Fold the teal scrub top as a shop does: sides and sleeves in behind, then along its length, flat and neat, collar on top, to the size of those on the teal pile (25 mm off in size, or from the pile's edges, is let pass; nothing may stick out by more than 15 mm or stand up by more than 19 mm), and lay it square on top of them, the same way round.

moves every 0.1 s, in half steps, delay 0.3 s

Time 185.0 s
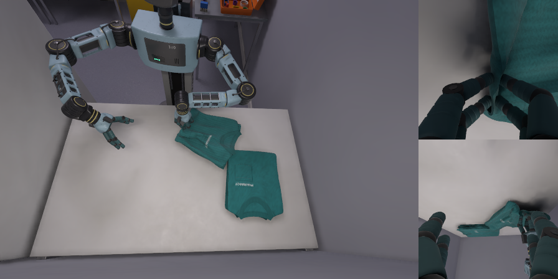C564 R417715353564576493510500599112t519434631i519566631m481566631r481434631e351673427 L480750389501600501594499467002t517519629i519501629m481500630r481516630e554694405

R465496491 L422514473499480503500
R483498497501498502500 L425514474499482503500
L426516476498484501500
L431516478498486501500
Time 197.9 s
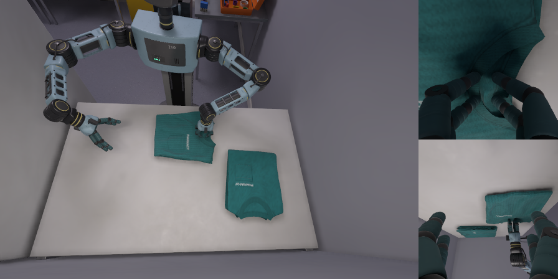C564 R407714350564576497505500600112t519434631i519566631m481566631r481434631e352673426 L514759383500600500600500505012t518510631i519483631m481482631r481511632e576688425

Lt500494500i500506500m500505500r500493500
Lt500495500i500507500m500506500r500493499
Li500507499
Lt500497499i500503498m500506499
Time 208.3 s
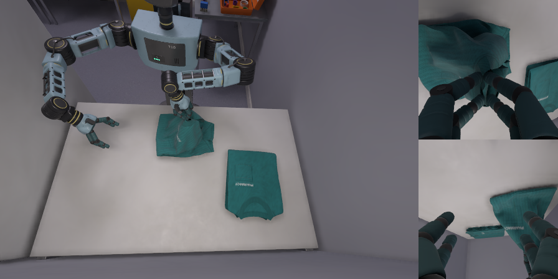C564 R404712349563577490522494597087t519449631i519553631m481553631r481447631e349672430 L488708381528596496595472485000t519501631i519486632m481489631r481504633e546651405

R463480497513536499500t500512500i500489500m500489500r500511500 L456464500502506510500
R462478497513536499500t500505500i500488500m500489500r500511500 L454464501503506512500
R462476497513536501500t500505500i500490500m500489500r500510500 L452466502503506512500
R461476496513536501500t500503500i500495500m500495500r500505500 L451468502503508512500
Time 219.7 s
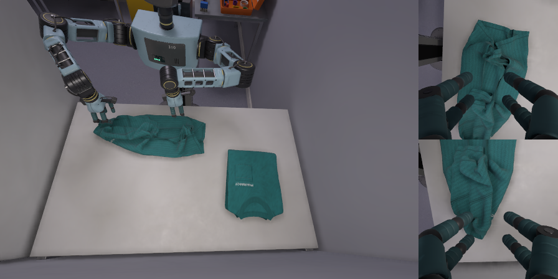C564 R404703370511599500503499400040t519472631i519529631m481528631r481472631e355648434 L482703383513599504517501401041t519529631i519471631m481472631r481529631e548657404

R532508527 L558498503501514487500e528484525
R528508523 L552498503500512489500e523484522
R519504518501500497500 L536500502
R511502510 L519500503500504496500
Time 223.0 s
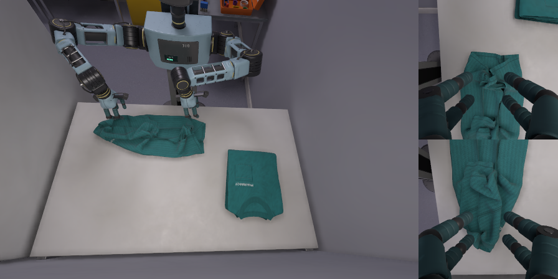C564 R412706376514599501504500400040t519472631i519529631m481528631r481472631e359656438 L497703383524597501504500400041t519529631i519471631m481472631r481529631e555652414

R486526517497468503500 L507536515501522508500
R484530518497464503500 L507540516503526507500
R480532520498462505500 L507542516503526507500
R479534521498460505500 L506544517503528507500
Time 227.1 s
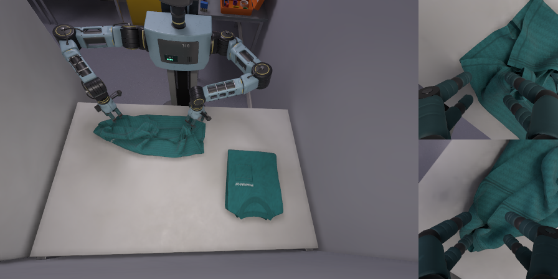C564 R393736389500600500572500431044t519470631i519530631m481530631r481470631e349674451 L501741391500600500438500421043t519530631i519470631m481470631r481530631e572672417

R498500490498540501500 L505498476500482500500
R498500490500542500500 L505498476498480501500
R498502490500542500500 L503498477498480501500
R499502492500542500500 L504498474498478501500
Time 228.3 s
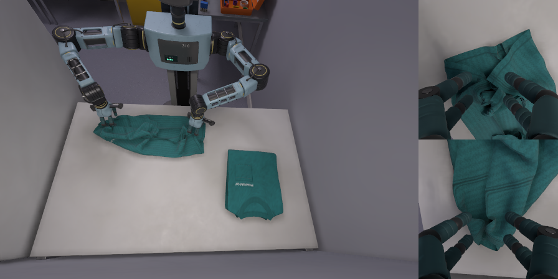C564 R392737383500600500510500401044t519470631i519530631m481530631r481470631e351673447 L502740379500600500468500405043t519530631i519470631m481470631r481530631e569673414

R498500490500542500500 L502502471500478500500
R498500490500542500500 L502504471500478500500
R499500492500542500500 L504506470500478500500
R499502492500542500500 L502508471499480498500
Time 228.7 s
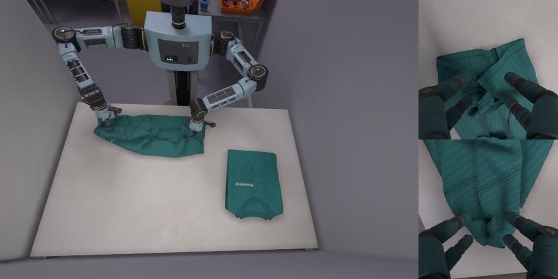C564 R391737381500600500486500401044t519470631i519530631m481530631r481470631e351673446 L503740374500600500480500402043t519530631i519470631m481470631r481530631e567673413

R499500492500542500500 L503508472497480499500
R498500490500542500500e507490486 L503510472498480501500
R498500490500542500500 L501512473498480501500
R498500490500542500500 L501512473500480500500
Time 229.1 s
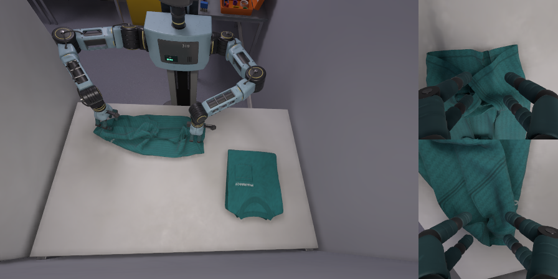C564 R390737379500600500463500407044t519470631i519530631m481530631r481470631e351673445 L503741368500600501492501400043t519530631i519470631m481470631r481530631e564674412

R498502490500542500500 L501514473500480500500
R498502490498540501500 L502514475500482500500
R499502492498540501500 L502514475498482501500
R499500492498542501500 L501512478498484501500
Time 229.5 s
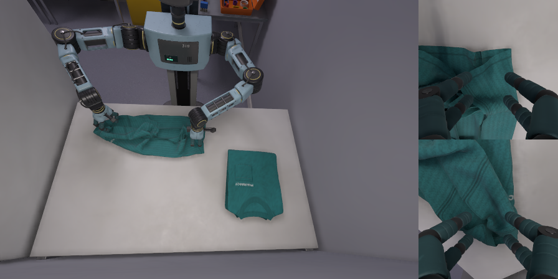C564 R390738377500600500442500418044t519470631i519530631m481530631r481470631e352671443 L503743364500600500503500400043t519530631i519470631m481470631r481530631e562675411

R499500492500542500500 L502512479498486501500
R498500490500542500500 L502512479500486500500
R498500490500542500500 L503512481500486500500
R498500490500542500500 L502510484500488500500
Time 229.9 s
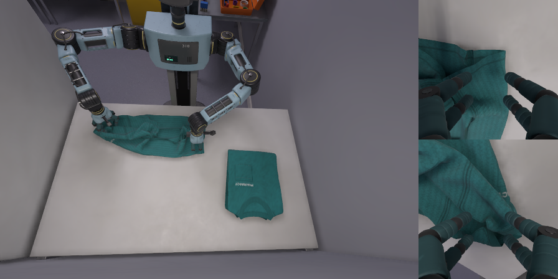C564 R389738376500600500425500434044t519470631i519530631m481530631r481470631e353671442 L503746359500600500513500401043t519530631i519470631m481470631r481530631e559677409

R499500492500540500500 L501508487498490501500
R500500496500528500500 L500506491
R501498497 L500502496498496501500
L502500499
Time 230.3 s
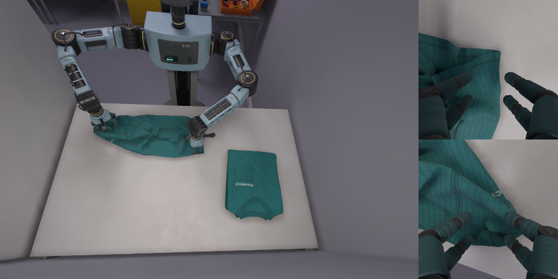C564 R389739374500600500411500454044t519470631i519530631m481530631r481470631e353671441 L503748356500600501520501402043t519530631i519470631m481470631r481530631e557678409

hold
hold
R502512504500498500500e505494491 L503508503i500501500m500501500
R502528504500496500500e506498489 L503516503t500496499i500506499m500507499r500494499
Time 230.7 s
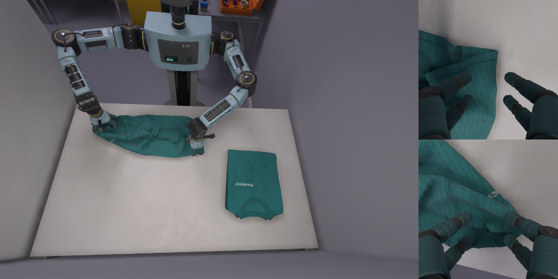C564 R389739373500600500407500462044t519470631i519530631m481530631r481470631e354671440 L503748355499600500523500403043t519530631i519470631m481470631r481530631e557678408

R502544504498492501500e504508489 L503526503t500498500i500502500m500502500r500498500
R502554504498490501500e502520490 L503532501t500495499i500507499m500507499r500493499
R503560503498490501500 L503534501t500500501i500499500m500499500r500500501
R502560504500490500500 L503536503
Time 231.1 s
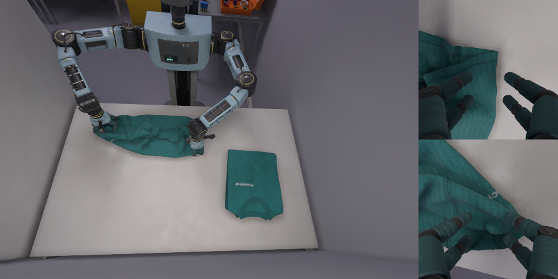C564 R389742373500600500408500461044t519470631i519530631m481530631r481470631e354671440 L503751355499600500523500403038t519527631i519473631m481474631r481528630e557679408

R502556504500490500500 L503534503
R503548503500490500500 L505528502t500501500
R503530503 L503518503
R501516502 L503510503
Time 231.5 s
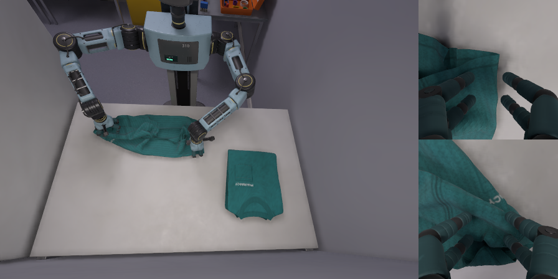C564 R389752373500600500411500455044t519470631i519530631m481530631r481470631e354674438 L503756355499600500523500403038t519527631i519473631m481473631r481527631e556682408

R501504502
hold
hold
hold
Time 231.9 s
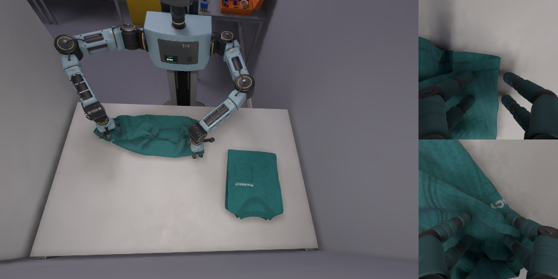C564 R389756373500600500412500453044t519470631i519530631m481530631r481470631e355675437 L504759355499600500523500403039t519528631i519473631m481473631r481528631e556683408

R501502502 L501500502
R501504502 L501502502
R501504502
hold
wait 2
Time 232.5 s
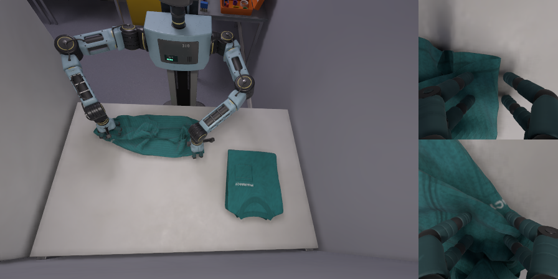C564 R389757373500600500412500453044t519470631i519530631m481530631r481470631e355675437 L503759355499600500523500403039t519528631i519473631m481473631r481528631e555683408

R503502503 L503502501
R503506503 L503504501
hold
R501502502 L502502504
hold
Li500500501
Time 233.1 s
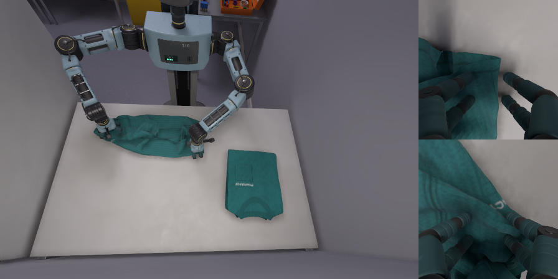C564 R389758373500600500412500453044t519470631i519530631m481530631r481470631e355676437 L504760355499600500523500403039t519528631i519473631m481473631r481528631e555684408

Lm500499501
Li500499501
hold
R503502501 L501502502
R503504501 L501506502m500498500
R501506502r500500501
R501504502 Li500498500
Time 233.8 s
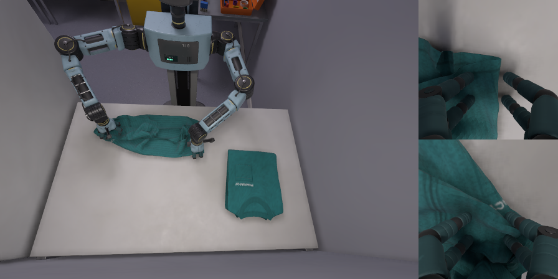C564 R389758373500600500412500453044t519470631i519530631m481530631r481470631e355676437 L504760355499600500523500403039t519528631i519473631m481473631r481528631e555684408

Rt500499501
hold
L503506501499500498500
Lm500498500
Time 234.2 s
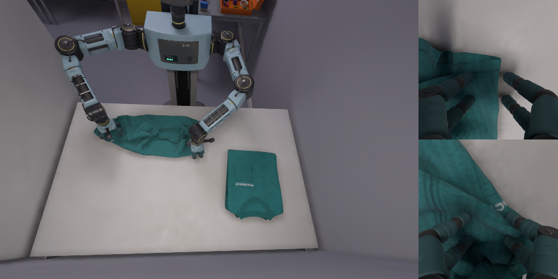C564 R389759373500600500412500453044t519470631i519530631m481530631r481470631e355676436 L504760355499600500523500403039t519528631i519473631m481473631r481528631e555684408

Rm500500501
Li500498501
Lm500498501
Rr500499500
R501498502 Li500497501
R502486504t499500500
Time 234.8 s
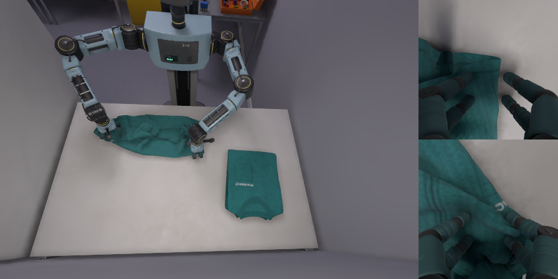C564 R389759373500600500412500453044t519470631i519530631m481530632r481470631e355676436 L504760355500600500523500403039t519528631i519473631m481472631r481528631e555684408

R501474508
R501468517t500500499 Lm500498501
R499472522
R497488523
R496506521m500500499
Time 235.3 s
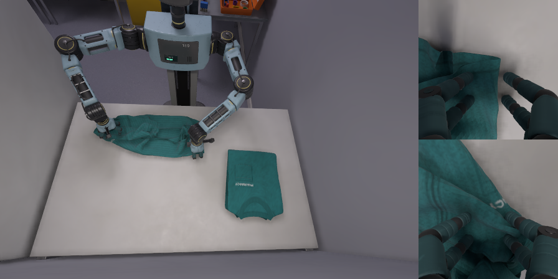C564 R389756374500600500412500453044t518470631i519530631m481530632r481470631e354675438 L504760355500600500523500403039t519528631i519472631m481472631r481528631e555684408

R499520513
R500528509
R500522504
hold
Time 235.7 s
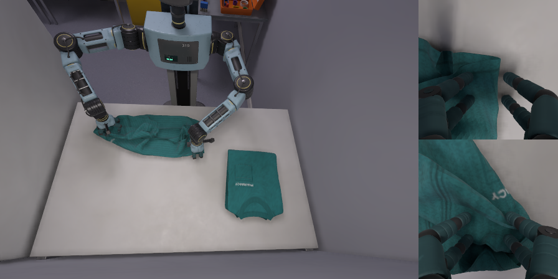C564 R388756377500600500412500453044t519470631i519530631m481530631r481470631e353676441 L504760355500600500523500403039t519528631i519472631m481472631r481528631e555684408

hold
Rr500501500
hold
Rm500500501
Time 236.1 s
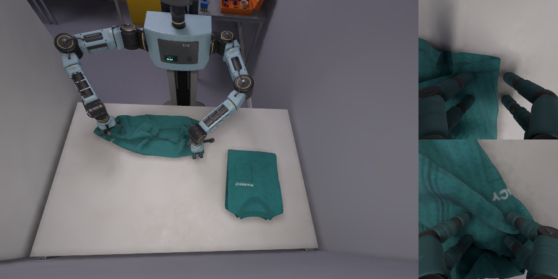C564 R388758378500600500412500453044t519470631i519530631m481530631r481470631e353677441 L504760355500600500523500403039t519528631i519472631m481472631r481528631e555684408

hold
R503502501
R503504501r500500499
R503506501
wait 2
R501502502t500500501i500500501 Li500498501
Rr500500501
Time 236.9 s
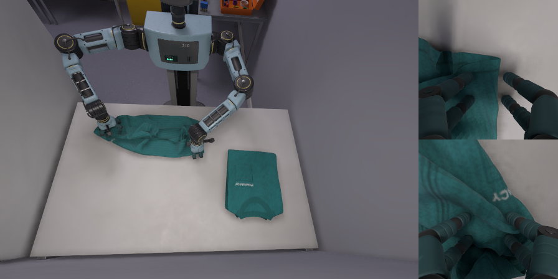C564 R388759378500600500412500453045t519470631i519531631m481530632r481470630e353677440 L504760355500600500523500403039t519528631i519472631m481472631r481528631e555684408

Ri500499501m500500499
Rt500505500i500495500m500494499r500504501 Lt500495500i500504500m500504500r500494500
Ri500494500 L501504502i500505500m500505500
Rt500506499m500495500r500505500 Lt500495500i500505500m500505500
Rt500505500i500494500m500496500r500505500 Lt500495500i500505500m500505500r500494500
Rt500505500i500494500m500496500 Lt500495500i500505500m500505500r500494500
Rt500504500i500494499m500496500r500505500 Lt500495500i500505500m500505500r500494500
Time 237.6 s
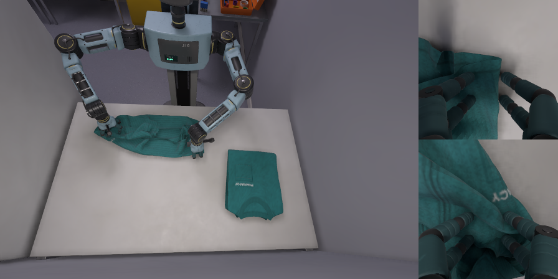C564 R388759378500600500412500453036t519474631i519526631m481526631r481471631e353677440 L504760355500600500523500403032t519523631i519475631m481475631r481523631e555684408

Rt500505500i500494499m500496500 Lt500495500i500505500m500505500r500494500
Rt500505500i500494500m500496500r500505500 Lt500495500i500505500m500505500r500494500
Rt500505500m500496500 L503504501t500495500i500505500m500505500r500494500
Rt500505500i500495500m500496500r500499500 Lt500495500i500505500m500505500r500494500
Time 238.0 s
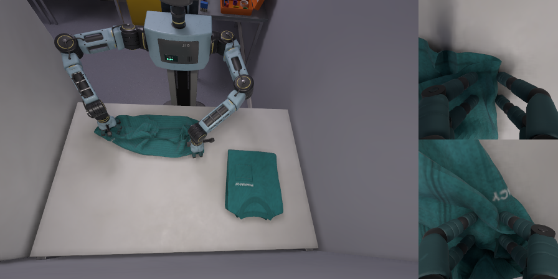C564 R388759378500600500412501453025t519480631i519521631m481522631r481473631e353677440 L504760355500600500523500403022t519518631i519480631m481480631r481516631e555684408

Rt500505500i500495500m500501500r500499500 Lt500494500i500505500m500504500r500494500
Rt500505500i500494500 Lt500495500i500504500m500504500r500494500
Rt500505500i500494500 Lt500494499i500504500m500504500r500494499
Rt500506499i500494499 Lt500494499i500504500m500504500r500494499
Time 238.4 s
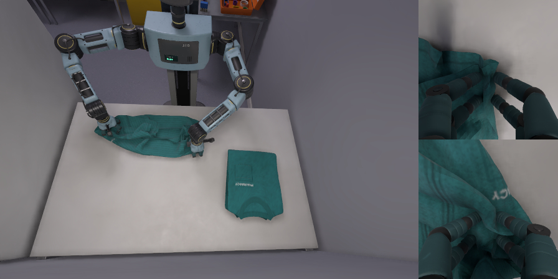C564 R388759378500600500412501453015t519485631i519516631m481519631r481473631e353677440 L504760355500600500523500403011t519512631i519485631m481484631r481510631e555684408

Rt500506499i500493499 Lt500494500i500505500m500504500r500494500
Rt500506499i500493499 Lm500505500
Rt500506499i500493499 Lt500495500i500505500m500501500
Rt500505500i500493499 Lt500495497i500507497m500507497r500492496
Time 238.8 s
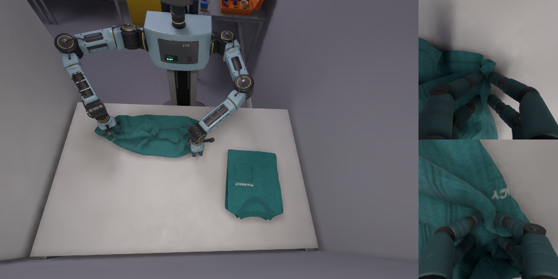C564 R388759378500600500412500453008t519489631i519513632m481521631r481473631e353677440 L504760355500600500523500403003t519506631i519487631m481486631r481505632e555684408

Rt500501499i500493499 Lt500484491i500524488m500524488r500475485
Rt500505498i500492497m500494499r500506499 Lt500475483i500537475m500538476r500463471
Rt500516491i500475486m500477491r500524492 Lt500471479i500541469m500542469r500459464
Rt500526484i500463473m500464480r500538482 Lt500471480r500459465
Rt500530480i500459467m500464476r500540478 Li500541470
Rm500474482r500528483 Lm500542470
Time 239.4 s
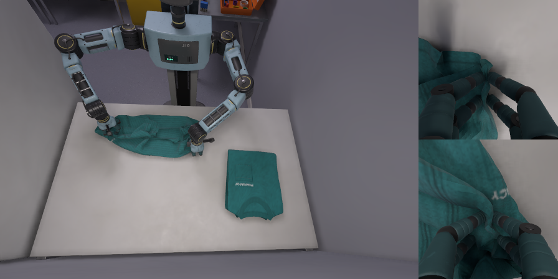C564 R388759378500600500412500453002t519491632i519509632m481519631r481474631e353677440 L504760355500600500523500403000t519505631i519488631m481487631r481504632e555684408

Rt500530481r500527484
hold
L501504502500500500500
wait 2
R500490500500494500500 L501494502
R500480500500488500500 L502482504500502500500
R499468498500480500500i500459467 L502468504
